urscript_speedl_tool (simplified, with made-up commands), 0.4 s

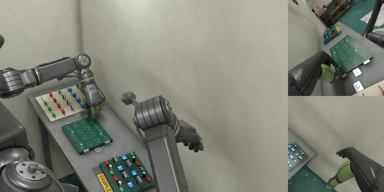R 111 631 615, 0 100 0, 74 0 68, 96, tips 15 -12 123, 21 106 124, 4 106 125, -13 107 122, -28 104 102. L -165 904 1080, 0 100 -1, -56 1 83, 2, tips 17 -35 124, 17 -60 126, 6 -45 62, -10 -43 56, -22 -42 51. Base. Camera 940, 3 59 81, 100 -6 0

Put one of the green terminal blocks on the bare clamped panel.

right: speedl(in_tool([0.000, 0.000, 0.000, 0.00, 0.00, 0.00]), a=5)
right: rq_move(0)
right: set_thumb([0.000, 0.000, 0.000])
right: set_index([0.000, 0.000, 0.000])
right: set_middle([0.000, 0.000, 0.000])
right: set_ring([0.000, 0.000, 0.000])
right: set_little([0.000, 0.000, 0.000])
left: speedl(in_tool([0.000, 0.002, 0.001, 0.00, 0.00, 0.00]), a=5)
left: rq_move(255)
left: set_thumb([0.000, 0.000, 0.000])
left: set_index([0.000, 0.000, 0.000])
left: set_middle([0.000, 0.000, 0.000])
left: set_ring([0.000, 0.000, 0.000])
left: set_little([0.000, 0.000, 0.000])
set_base([0.000, 0.000, 0.000])
